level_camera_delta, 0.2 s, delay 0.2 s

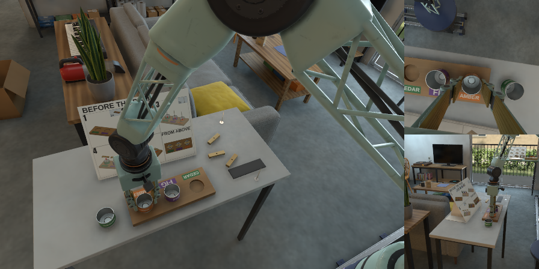R -139 810 411, 0 100 0, -90 0 -43, 56. Base. Camera 872, 6 73 68, 100 -8 0

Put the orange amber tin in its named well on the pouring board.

R501502500500500500518 B500500500
